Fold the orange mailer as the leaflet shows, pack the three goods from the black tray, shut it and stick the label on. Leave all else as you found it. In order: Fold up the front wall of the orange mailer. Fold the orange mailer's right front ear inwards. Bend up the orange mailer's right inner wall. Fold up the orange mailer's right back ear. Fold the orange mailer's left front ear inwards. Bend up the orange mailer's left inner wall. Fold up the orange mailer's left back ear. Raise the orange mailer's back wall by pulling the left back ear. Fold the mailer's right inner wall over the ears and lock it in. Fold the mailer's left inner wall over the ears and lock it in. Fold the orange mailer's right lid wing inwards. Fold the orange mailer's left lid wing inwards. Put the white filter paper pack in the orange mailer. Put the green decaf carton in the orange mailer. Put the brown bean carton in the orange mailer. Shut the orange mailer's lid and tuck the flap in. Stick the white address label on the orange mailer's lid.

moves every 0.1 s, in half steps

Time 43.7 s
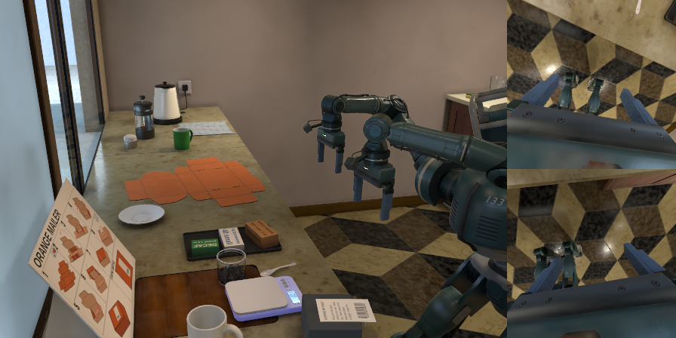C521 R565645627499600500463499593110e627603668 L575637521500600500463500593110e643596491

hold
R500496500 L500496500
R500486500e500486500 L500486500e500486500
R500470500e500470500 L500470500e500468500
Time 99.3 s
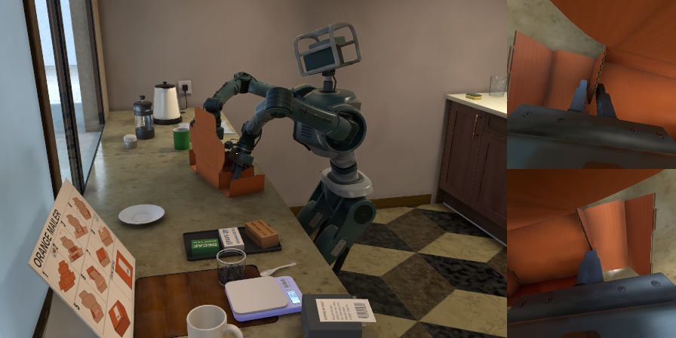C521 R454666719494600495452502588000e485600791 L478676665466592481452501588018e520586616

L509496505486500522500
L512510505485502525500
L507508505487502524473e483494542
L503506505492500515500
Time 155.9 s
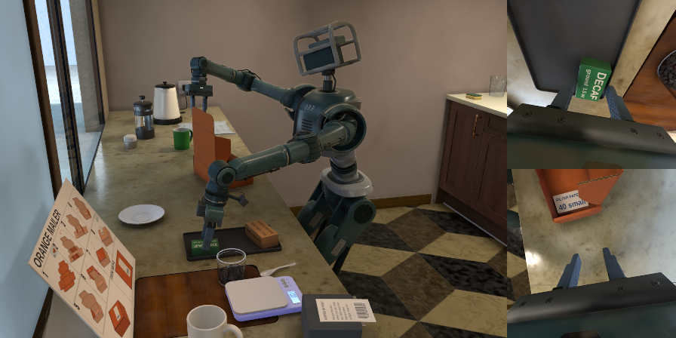C521 R439626739498597475412486455040e490600802 L466674540476597496516500401055e539615586

L500526500500500500497
hold
L502504499
hold
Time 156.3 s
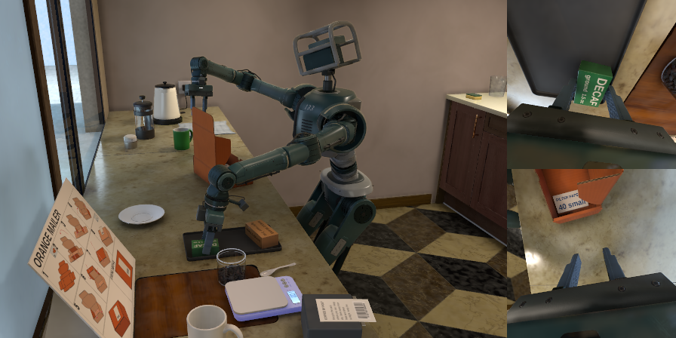C521 R439626739498597475412486455040e490600802 L466677541476597496516500401052e539616586

L500500500500500500497
hold
L500500500500500500497
hold
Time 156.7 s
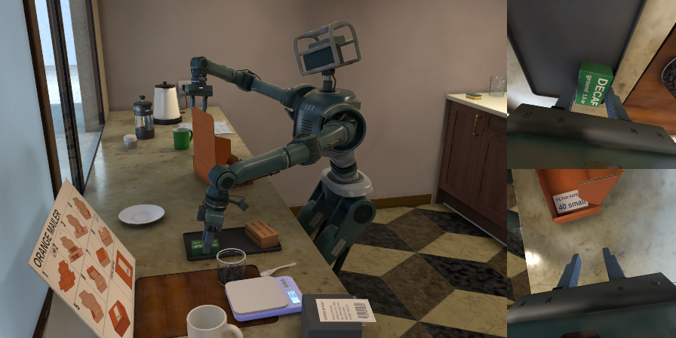C521 R439626739498597475412486455040e490600802 L466677541476597496516500401047e539616586

hold
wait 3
L500492500
L500480500
L502454508
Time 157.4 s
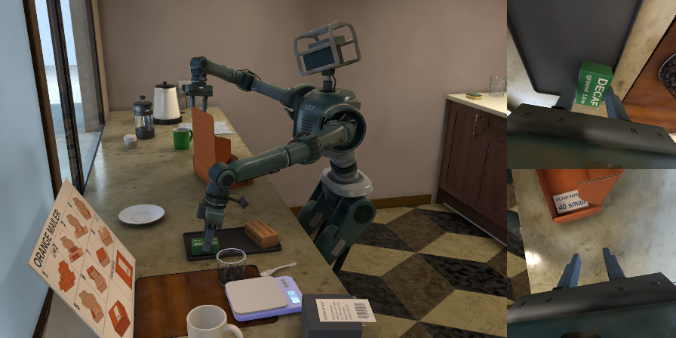C521 R439626739498597475412486455040e490600802 L466674541476597496516500401046e540615586

L506426522e530452488
L508428525
L507460514
L502492504
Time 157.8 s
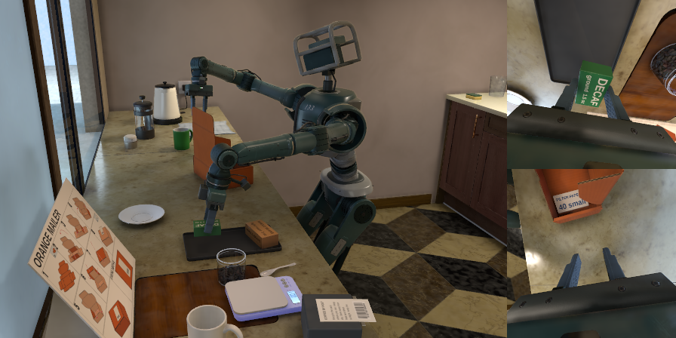C521 R440626739498597475412486455040e490600802 L467663544476597496516500401046e545608584

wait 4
L498500501
hold
hold
hold
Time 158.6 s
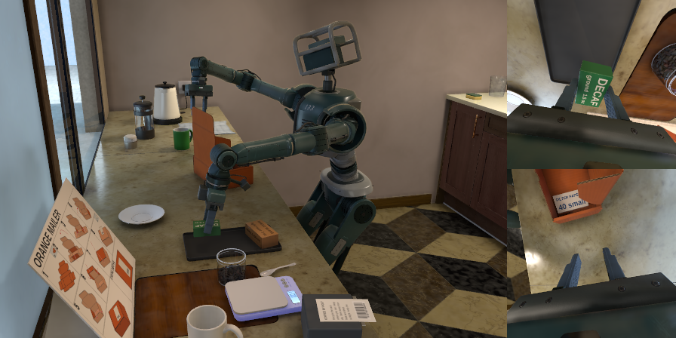C521 R439626739498597475412486455040e490600802 L467663544476597496516500401046e545608584

L509494536500498500500
L520488573500496500500
L526484594500494500500
L528486600500492500500
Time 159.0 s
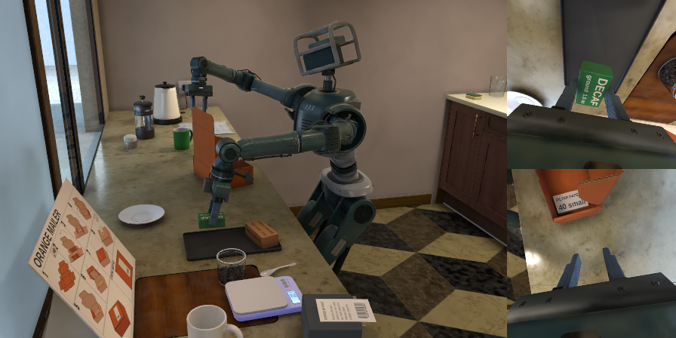C521 R439626739498597475412486455040e490600802 L470661557476597495518500402046e555605580

L527486602500492500500
L528486604502492499500
L526488603502492499500
L524488604501492497500e513486500
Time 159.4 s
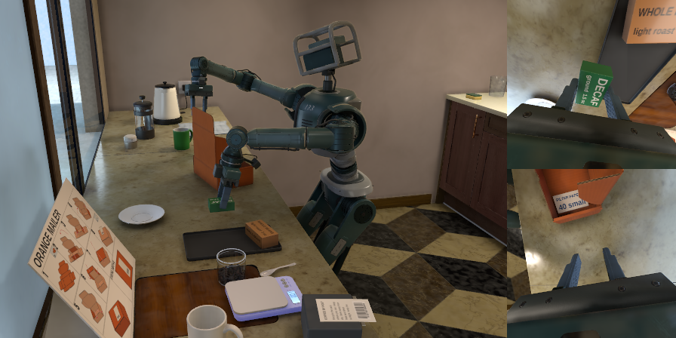C521 R439626739498597475412486455040e490600802 L475658579476597494524500403046e563604578

L524490604501492497500e504484503
L524490604500492500500e495486504
L524494604500492500500e494482505
L522494605502492499500e482480509
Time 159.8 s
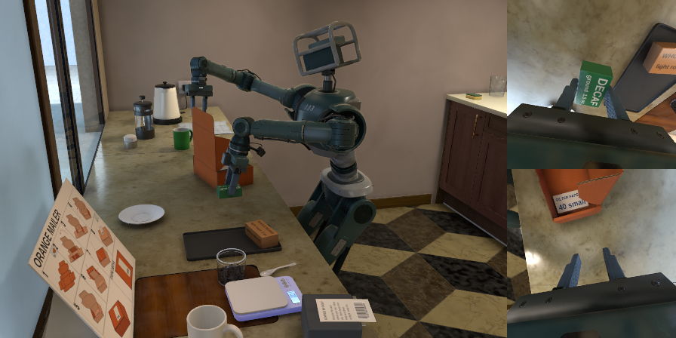C521 R439626739498597475412486455040e490600802 L480656601477597492530500405046e563601579

L521496603502494499500
L521496603502494499500
L522498605500492500500
L522498605500492500500
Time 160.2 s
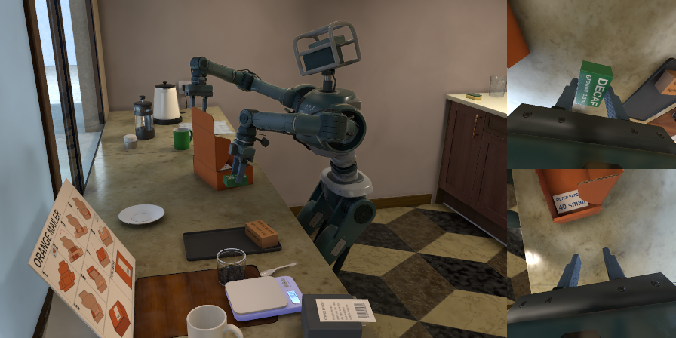C521 R439626739498597475412486455040e490600802 L485655623478597492535500406046e556596582

L524500604502492499500e450464533
L527500602502492499500
L527500602500494500500
L527500602500494500500
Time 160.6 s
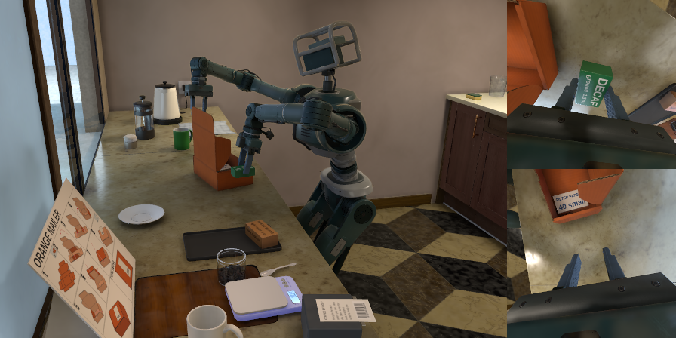C521 R439626739498597475412486455040e490600802 L490655645478597490540500408046e545589590

L521502603502492499500
L513500605502492499500e430464576
L493500601500492500500
L470502594500492500500
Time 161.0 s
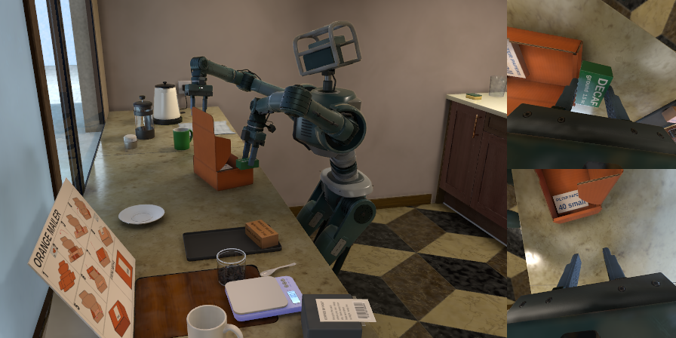C521 R439626739498597475412486455040e490600802 L492655667479597488545499411046e530582605

L442506577502492499500
L419510557502492499500
L433508531
L467504509
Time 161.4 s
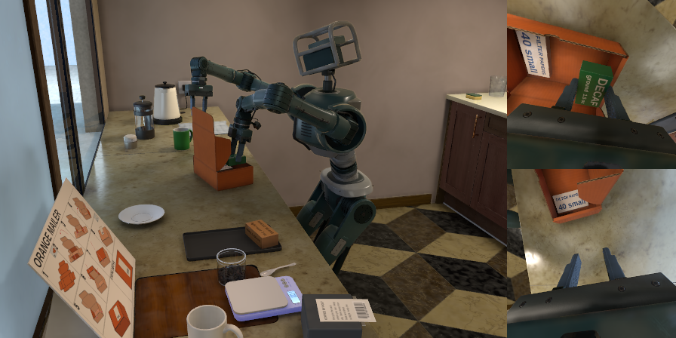C521 R439626739498597475412486455040e490600802 L480657679480597488549499413046e519584620

L493500499
hold
L499500498501500502500
hold
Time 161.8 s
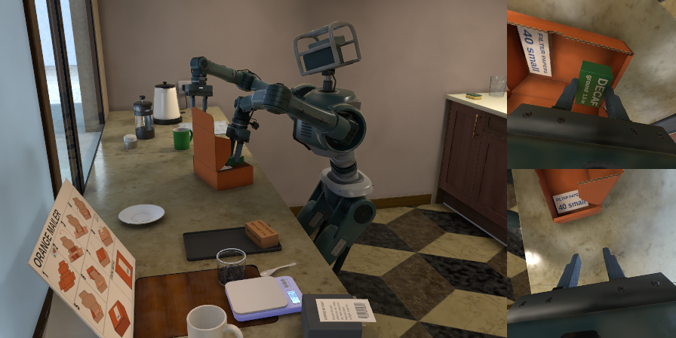C521 R439626739498597475412486455040e490600802 L478657679480597488549500413046e518584620

L500510500
L500538500
L498568501
L498582501
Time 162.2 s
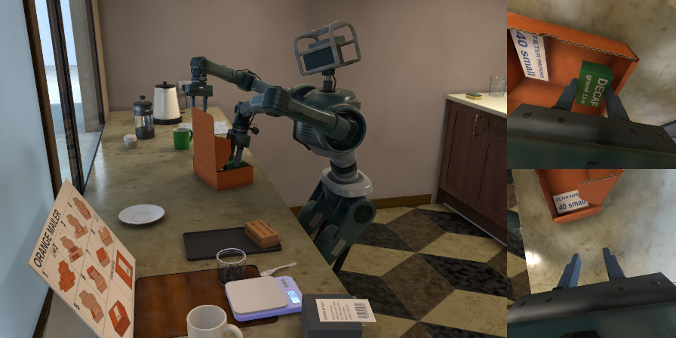C521 R439626739498597475412486455040e490600802 L478665679480597488549500413046e516587620

L499576503e480530514
L501554502
L500530500500500500507
L499514498
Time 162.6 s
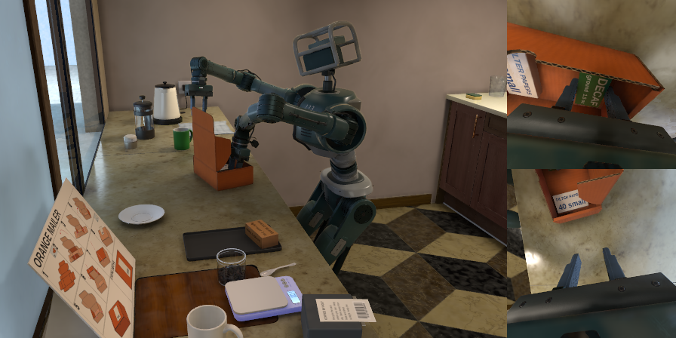C521 R439626739498597475412486455040e490600802 L478677680480597488549500413046e513592622

hold
hold
hold
hold
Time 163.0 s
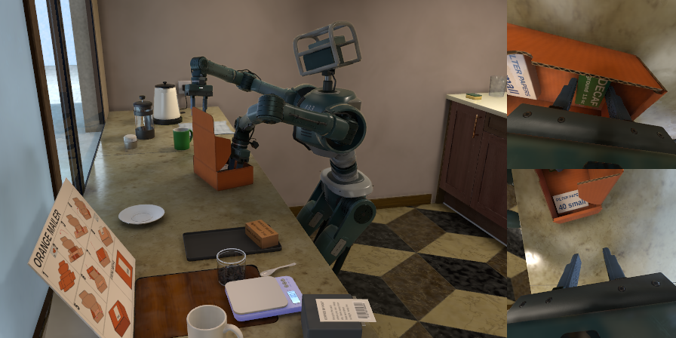C521 R439626739498597475412486455040e490600802 L478677680480597488549500413053e513593622

L500486500
L500442500
L503406501500496500518
L510398502502484499500
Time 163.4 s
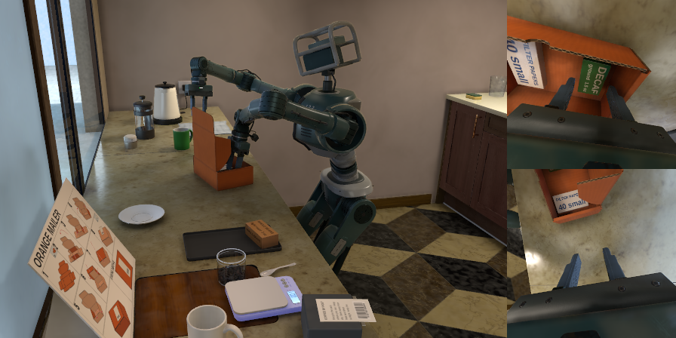C521 R439626739498597475412486455040e490600802 L478667680480597488550500414062e516588621

L522416496504474498500
L549450472503470496500
L568480447503468496500e545476451
L565496424503466496500e555486435
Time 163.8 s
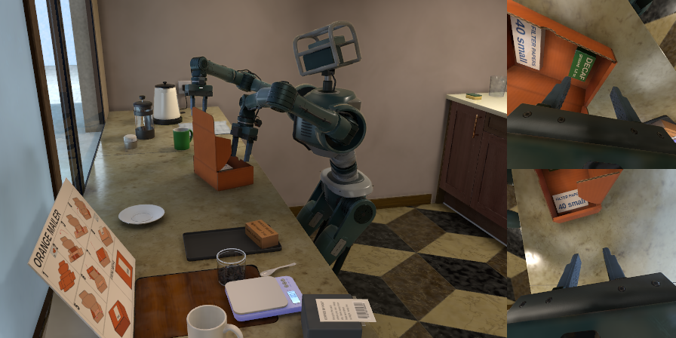C521 R439626739498597475412486455040e490600802 L485655676484598487565500424071e523581615

L551500408501464497500
L537504398501464497500
L526506394501464497500
L519506393499464498500
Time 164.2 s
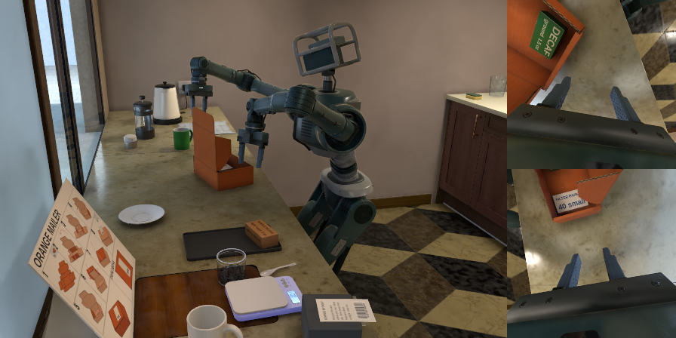C521 R439626739498597475412486455040e490600802 L496655654490598485584500446071e537583599

L515506393499464498500e569522440
L512506392499464498500e569522449
L509508391499464498500
L507508390499466498500
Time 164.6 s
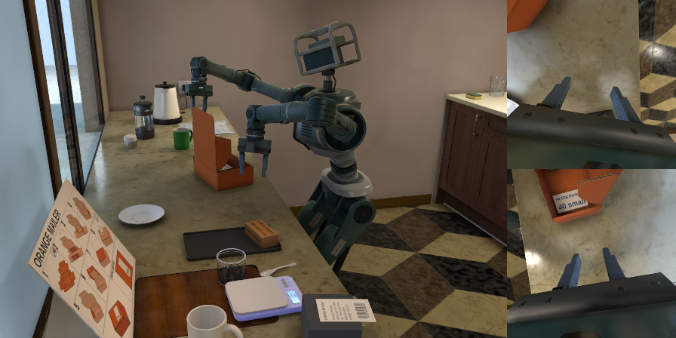C521 R439626739498597475412486455040e490600802 L498656634494598483594500467071e552588587

L505508391499466498500
L506508393499466498500
L508510394497466499500e550550471
L510510393497464499500e547544477
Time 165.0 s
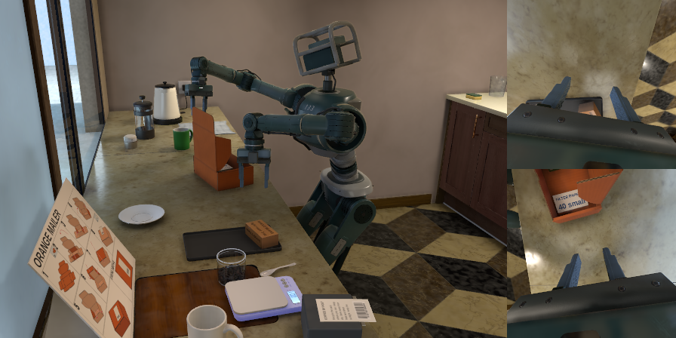C521 R439626739498597475412486455040e490600802 L500659608501598482600498494071e564598580

L512510392497464499500e541534484
L512510392497464499500e537526489
L513512394496464500500e531522491
L513514394494464501500e523526493
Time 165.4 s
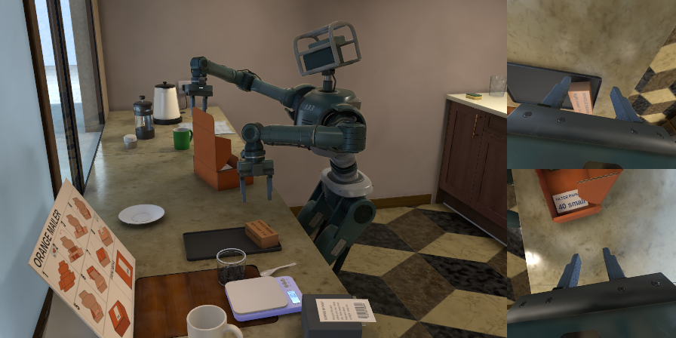C521 R439626739498597475412486455040e490600802 L503661585506598481598498521071e572604577

L512514392494464501500
L514516391493464499500
L512512405493470499500
L507508446496484500500
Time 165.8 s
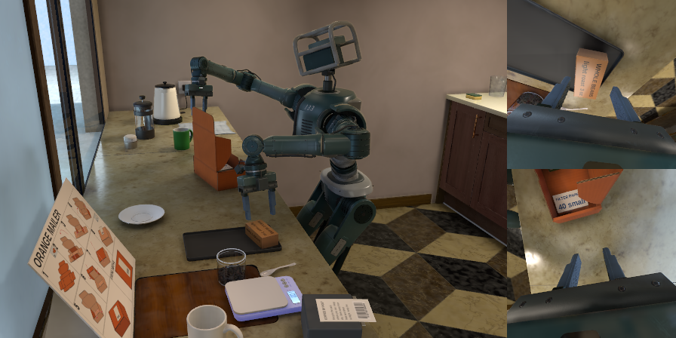C521 R439626739498597475412486455040e490600802 L506664563512597479589499545071e574608576

hold
hold
hold
hold
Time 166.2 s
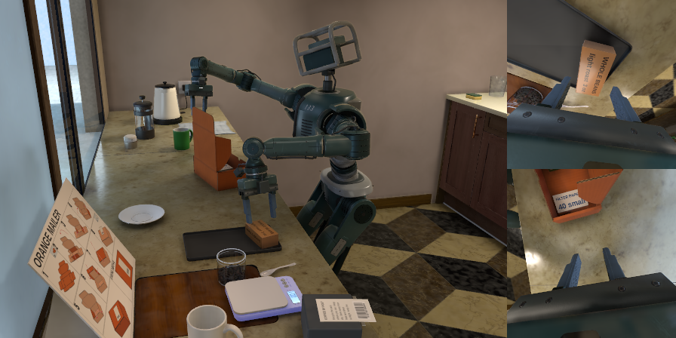C521 R439626739498597475412486455040e490600802 L506665561512597479588499547071e575608576

L500526500500500500497
L501552502500500500496
L501552502
L500532500500500500497
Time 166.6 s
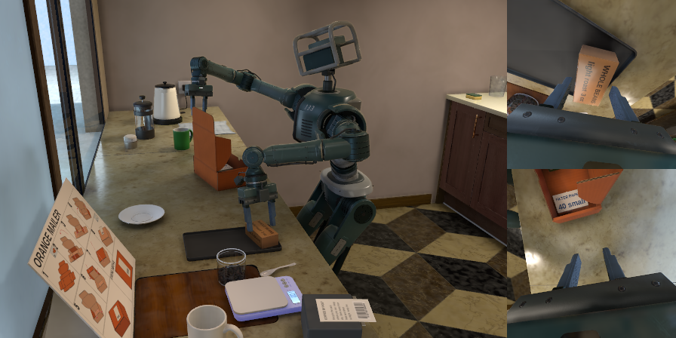C521 R439626739498597475412486455040e490600802 L506672561512597479588499547067e574610576

L500514500
L500504500500500500497
hold
L500500500500500500497
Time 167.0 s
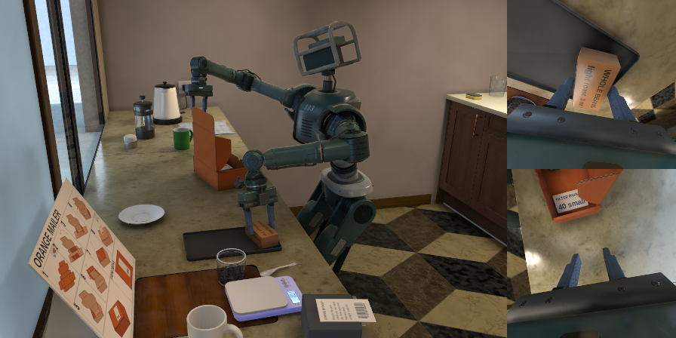C521 R439626739498597475412486455040e490600802 L506674561512597479588499547061e574610576

hold
L500500500500500500497
hold
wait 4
L500498500
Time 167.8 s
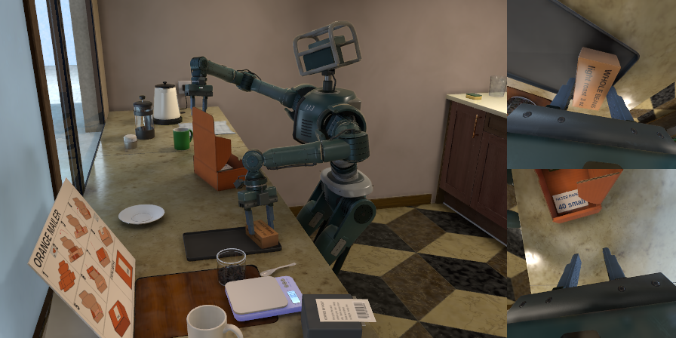C521 R439626739498597475412486455040e490600802 L506674561512597479588499547056e574610576

L500486500
L499468503
L499440516
L498420528
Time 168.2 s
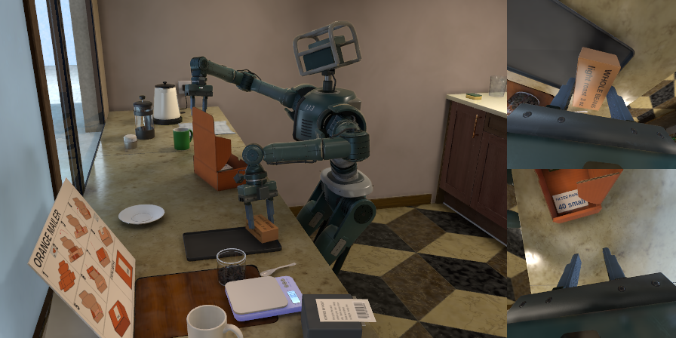C521 R439626739498597475412486455040e490600802 L506668562512597479588499547056e574609576

L500442522
L500478509
hold
L499500498
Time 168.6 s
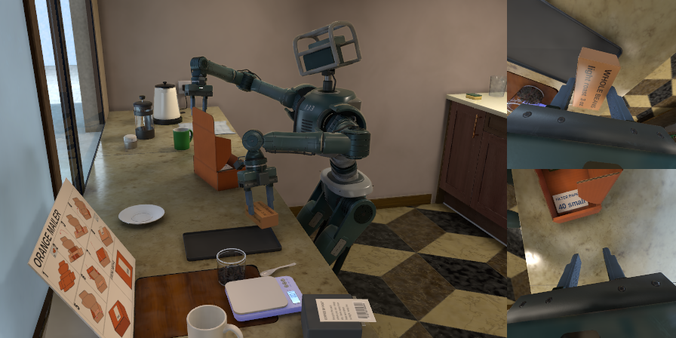C521 R439626739498597475412486455040e490600802 L506660565512597479588499547056e574608576

L499498507500502500500
L495492545503514501500
L492486584504528500500
L492482606504534500500
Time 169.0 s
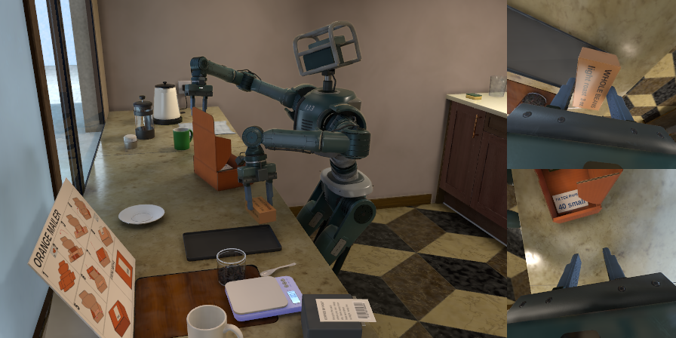C521 R439626738498597475412486455040e490600802 L505659571510597479591499540056e574607576

L491482609504534500500
L489484610505534502500
L489486610504534500500
L489488610504534500500
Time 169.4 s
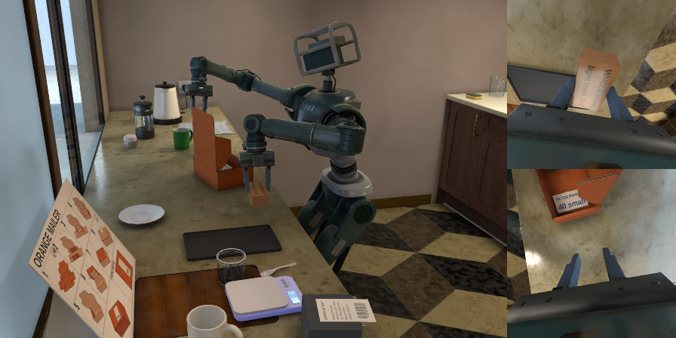C521 R439626739498597475412486455040e490600802 L503655594505598480599499516056e569604577

L486488609504536500500e452466516
L486490609504536500500
L486492609503534501500
L487496611503534501500
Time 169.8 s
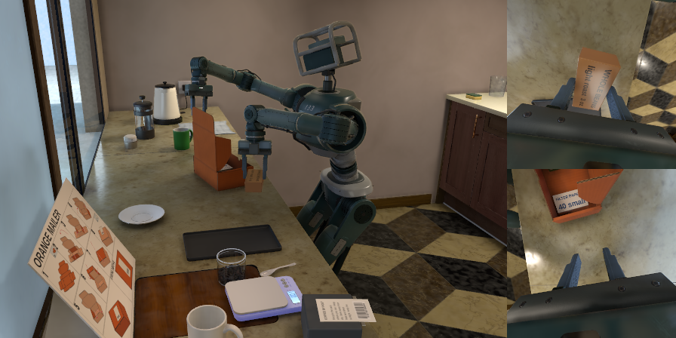C521 R439626739498597475412486455040e490600802 L500653620499598482599499487056e558598581

L484498610503536501500
L487498611500536500500e426466545
L489500610500534500500e426466554
L489500610501534502500e429470559
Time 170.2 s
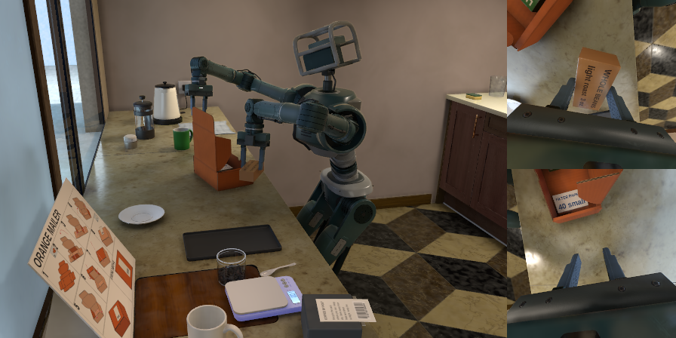C521 R439626739498597475412486455040e490600802 L497652644494598483593499462056e542591591

L486500609501534502500
L481500607501534502500
L474500606499536503500
L461500603499536503500
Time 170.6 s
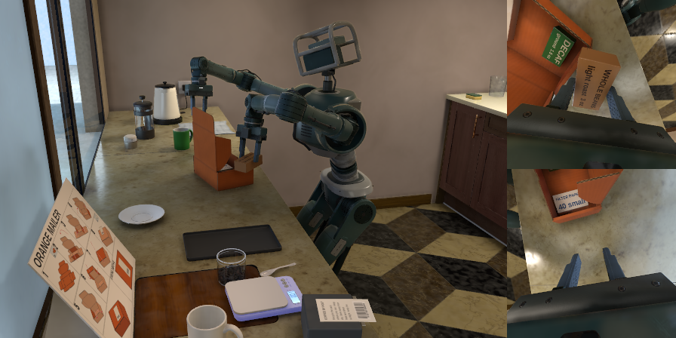C521 R439626739498597475412486455040e490600802 L493652666489598484580500440056e526587606

L448500599499534503500
L435500590499534503500
L426502581497536504500
L416508570497536504500
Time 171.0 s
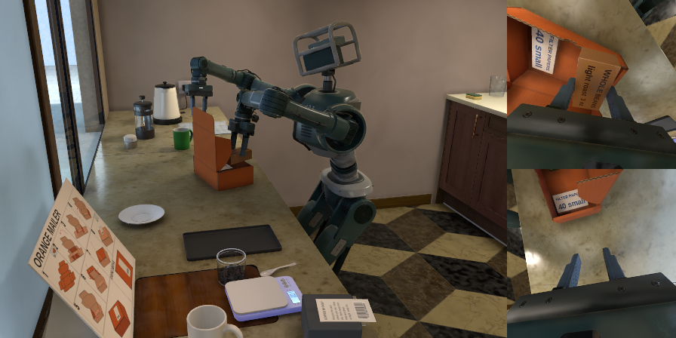C521 R439626739498597475412486455040e490600802 L482652684484598486565500424056e515588623

L413510560497532504500e468514567
L441508533497520504500
hold
hold
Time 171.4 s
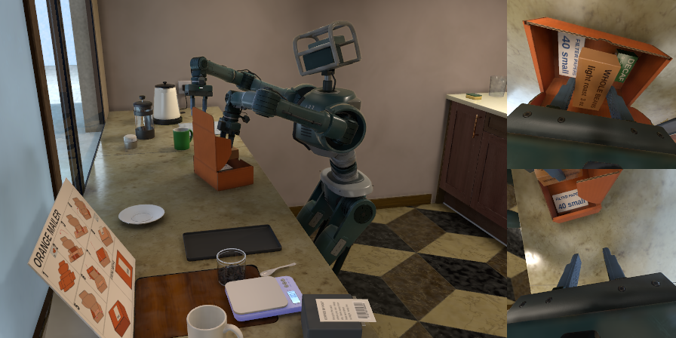C521 R439626739498597475412486455040e490600802 L469654694480597487549499413056e510590633

hold
hold
hold
L500532500
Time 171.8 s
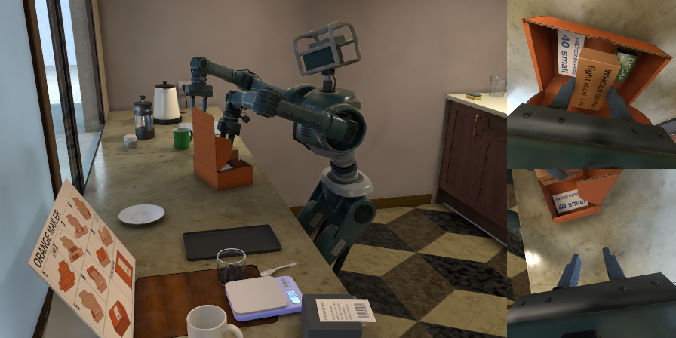C521 R439626739498597475412486455040e490600802 L469655694479597488549499413056e510590633

L502566499
L502584499
R496496495501500502540 L501578497
R481470474509500509500 L501558497
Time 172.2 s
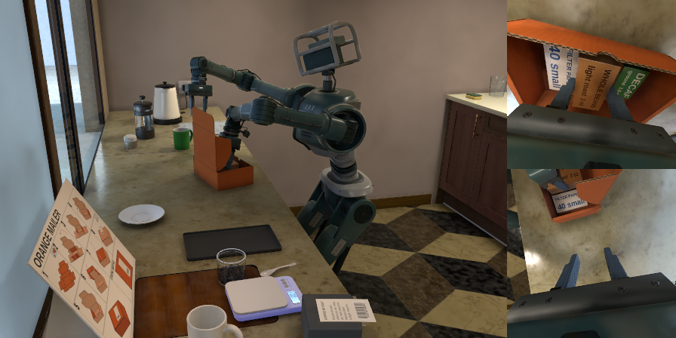C521 R439625738497597476412485455049e490600802 L469671694480597487549499413056e508597633

R464442449519500515500 L502536499500500500507
R459428429520498519500 L501516497
R464430422516500519500 L499496498
R477436416508500516500 L500452500
